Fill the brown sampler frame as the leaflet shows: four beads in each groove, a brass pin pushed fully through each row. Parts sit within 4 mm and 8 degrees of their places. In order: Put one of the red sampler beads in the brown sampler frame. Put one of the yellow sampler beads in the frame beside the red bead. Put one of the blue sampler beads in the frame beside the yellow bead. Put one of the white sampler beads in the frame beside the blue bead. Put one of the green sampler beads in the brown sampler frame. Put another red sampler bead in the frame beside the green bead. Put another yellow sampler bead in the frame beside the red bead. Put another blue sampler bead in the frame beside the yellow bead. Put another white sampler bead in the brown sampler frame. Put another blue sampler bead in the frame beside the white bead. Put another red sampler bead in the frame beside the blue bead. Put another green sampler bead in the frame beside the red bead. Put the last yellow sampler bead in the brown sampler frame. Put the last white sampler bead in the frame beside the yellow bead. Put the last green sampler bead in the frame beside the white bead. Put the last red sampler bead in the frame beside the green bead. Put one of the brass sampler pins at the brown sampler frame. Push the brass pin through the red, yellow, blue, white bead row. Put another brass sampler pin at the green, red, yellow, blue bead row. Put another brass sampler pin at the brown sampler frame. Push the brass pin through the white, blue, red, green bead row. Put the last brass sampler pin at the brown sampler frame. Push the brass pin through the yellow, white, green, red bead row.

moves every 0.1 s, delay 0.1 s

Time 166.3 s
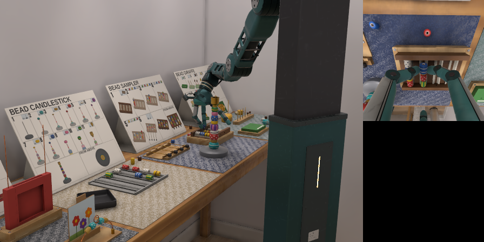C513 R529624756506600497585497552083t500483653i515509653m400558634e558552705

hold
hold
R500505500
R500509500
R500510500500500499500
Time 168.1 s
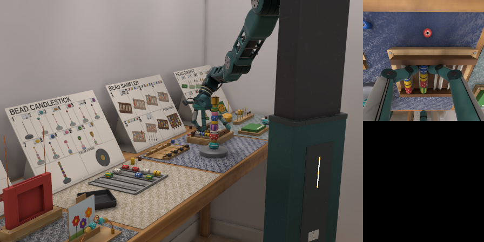C513 R529629756507600497586496552090t500477652i518511653m400558634e557550707

hold
Rt500501500
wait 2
R500489500i500500499
R498479499
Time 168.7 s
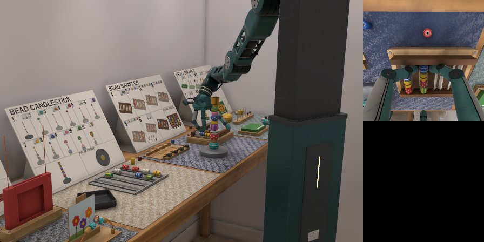C513 R529629756507600497586496552092t500477653i520512653m400558634e557550707

R487478489
R475483476
R466489468
R461492464
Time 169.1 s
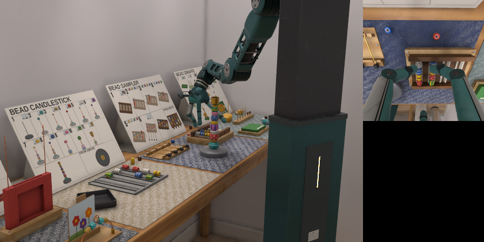C513 R522620750507600497586496552091t500477653i520512652m400558634e556556700

R460494462
R462495461
R464496460
R465496459
